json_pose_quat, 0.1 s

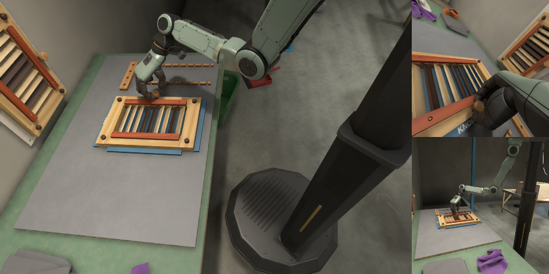R 578 194 75, 0 3 -100, 25 97 3, 20, tips 19 36 148, 31 75 150, 8 75 150, -13 49 74. Base. Camera -122 488 746, 48 -34 -81, -68 -72 -10
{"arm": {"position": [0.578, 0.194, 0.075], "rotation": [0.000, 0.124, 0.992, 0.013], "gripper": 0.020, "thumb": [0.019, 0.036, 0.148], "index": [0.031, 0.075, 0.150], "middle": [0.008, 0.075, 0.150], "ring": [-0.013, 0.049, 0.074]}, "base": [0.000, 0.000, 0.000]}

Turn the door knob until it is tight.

{"arm": {"position": [0.578, 0.196, 0.075], "rotation": [0.002, 0.278, 0.960, 0.013], "gripper": 0.006, "thumb": [0.021, 0.053, 0.144], "index": [0.030, 0.068, 0.147], "middle": [0.008, 0.066, 0.146], "ring": [-0.013, 0.049, 0.071]}}
